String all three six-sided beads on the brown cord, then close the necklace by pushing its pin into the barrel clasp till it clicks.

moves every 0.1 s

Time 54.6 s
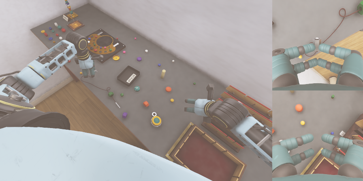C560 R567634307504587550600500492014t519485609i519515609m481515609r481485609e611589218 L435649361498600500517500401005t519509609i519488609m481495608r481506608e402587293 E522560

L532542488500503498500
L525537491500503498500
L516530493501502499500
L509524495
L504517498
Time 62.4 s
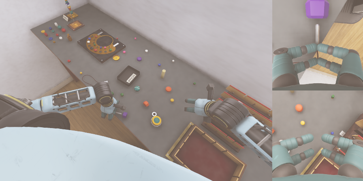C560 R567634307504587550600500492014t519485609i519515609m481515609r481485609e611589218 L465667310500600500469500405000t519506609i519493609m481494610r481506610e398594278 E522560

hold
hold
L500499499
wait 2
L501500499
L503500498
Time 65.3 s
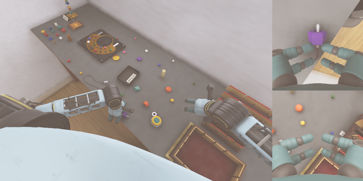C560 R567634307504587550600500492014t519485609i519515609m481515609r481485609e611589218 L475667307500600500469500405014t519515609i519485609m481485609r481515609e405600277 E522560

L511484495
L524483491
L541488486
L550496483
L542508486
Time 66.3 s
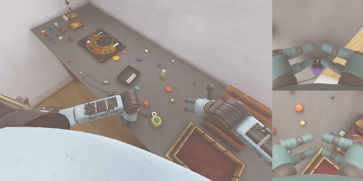C560 R567634307504587550600500492014t519485609i519515609m481515609r481485609e611588218 L493668301500600500469500405014t519515609i519485609m481485609r481515609e420609278 E522560

hold
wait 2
Lm500503502r500497502
hold
Lm500506496r500494496
Lm500506496r500494496
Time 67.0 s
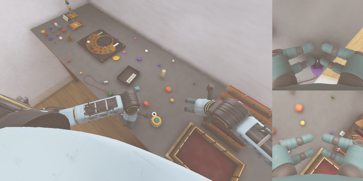C560 R567634307504587550600500492014t519485609i519515609m481515609r481485609e610589218 L493668301500600500469500405014t519515609i519485609m481488610r481512610e420609277 E522560

Lm500506496r500494496
Lm500505496r500495496
Lm500505496r500495496
Lm500505496r500495496
Lm500505496r500495496
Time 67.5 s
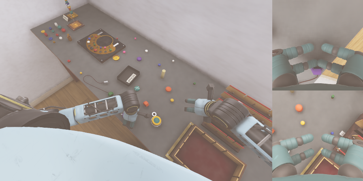C560 R567634307504587550600500492014t519485609i519515609m481516609r481485609e610589218 L493668301500600500469500405014t519515609i519485609m481493606r481507606e420609277 E522560

Lm500505496
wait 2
L502500498
L506499497
L514499495
L521499493500499500500
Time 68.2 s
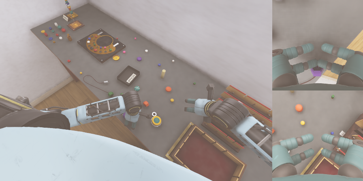C560 R567634307504587550600500492014t519485609i519515609m481515609r481485609e611589218 L496668300500600500469500405014t519515609i519485609m481493606r481507606e422610277 E522560

L530499493500496500500
L536500495500491500500
L537501497500488500500
L533503499500487500500
L522503500501491499500
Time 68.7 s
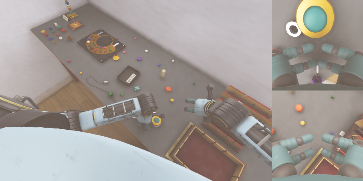C560 R567634307504587550600500492014t519485609i519515609m481515609r481485609e610589218 L510668299499600499483499401014t519515609i519485609m481493606r481507606e436613277 E522560

L510503500501495499500
hold
L499501499
hold
hold
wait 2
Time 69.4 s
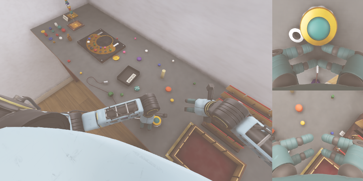C560 R567634307504587550600500492014t519485609i519515609m481515609r481485609e610588218 L512669299500600500486500401014t519515609i519485609m481493606r481507606e439614276 E522560

L498500500
hold
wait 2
Lm500504497r500496497
Lm500501499r500499499
Lt500501500i500499500m500499500r500501500
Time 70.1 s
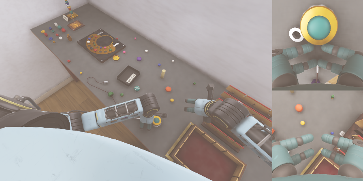C560 R567634307504587550600500492014t519485609i519515609m481515609r481485609e610589218 L512669299500600500486500401014t519515609i519485609m481493606r481507606e438614276 E522560

Lt500504500i500496500m500497500r500503500
Lt500502500i500498500m500497500r500503500
hold
Lm500494502r500506502
Lm500493502r500506502
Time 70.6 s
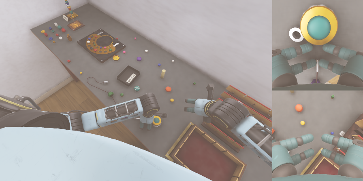C560 R567634307504587550600500492014t519485609i519515609m481515609r481485609e610589218 L512669299500600500486500401018t519517609i519483609m481490606r481510606e438614276 E522560

Lm500494502r500506502
L499497499m500496502r500504502
L497495500
L487495501500500501500
L475496503500500503500
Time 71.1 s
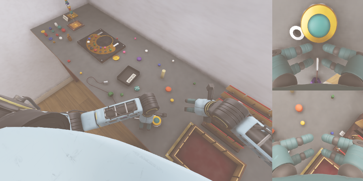C560 R567634307504587550600500492014t519485609i519515609m481515609r481485609e610588218 L510668299500600500486500401018t519517609i519483609m481484609r481516609e437614276 E522560

L462497505500500504500e472494503
L455499506501500505500e466492503
L459502506501500504500
L470504504501500503500
L483504501500500502500
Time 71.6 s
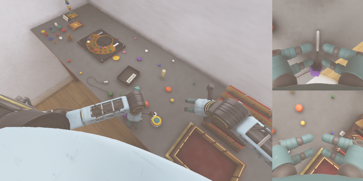C560 R567634307504587550600500492014t519485609i519515609m481515609r481485609e611588218 L496668301495600501486500401018t519517609i519483609m481483609r481517609e425611276 E522560

L492504500
hold
hold
hold
Lt500495500i500505500m500505500r500495500
L499500499
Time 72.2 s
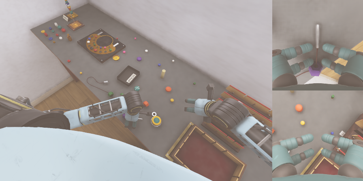C560 R567634307504587550600500492014t519485609i519515609m481515609r481485609e610589218 L493669302493600501486500401016t519516609i519484609m481484609r481516609e424611276 E522560

Lt500495500i500505500m500505500
Lt500495500i500505500m500505500r500495500
Lt500495500i500505500m500505500r500495500
Lt500495500i500505500m500505500r500495500
Lt500495500i500505500m500505500r500495500
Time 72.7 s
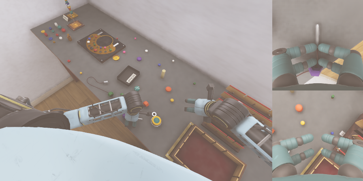C560 R567634307504587550600500492014t519485609i519515609m481515609r481485609e610588218 L492669302493600501486500401000t519508609i519491609m481492609r481508609e424611276 E522560

Lt500499500i500501500m500505500r500495500
L499500500t500501500i500499500m500505500r500495500
Lm500506499r500494499
Lm500507499r500493499
Lt500498499i500502499m500503497r500497497
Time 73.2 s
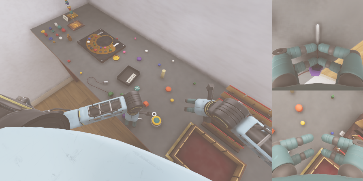C560 R567634307504587550600500492014t519485609i519515609m481515609r481485609e610588218 L492669302493600501486500401000t519508609i519491609m481494612r481507612e424611276 E522560

L500499499t500496498i500505497m500506494r500494494
L500497500500499500500
L501494501501493500500
L502493504501484499500
L506494508501469497500
